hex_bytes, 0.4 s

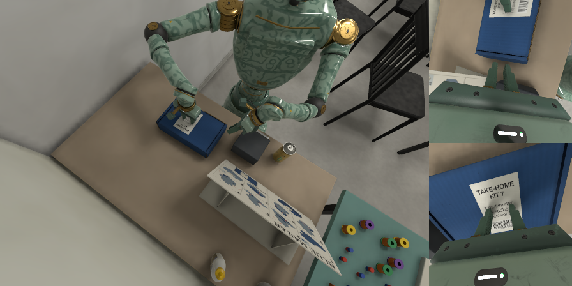R -68 807 418, -1 100 -1, -85 0 53, 36. L 122 747 343, -62 79 -6, 48 43 77, 14. Base. Camera 897, 6 93 35, 100 -7 0

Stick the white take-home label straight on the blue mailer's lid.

71F7FF705800800800AC0800800800800800800DEA800800800
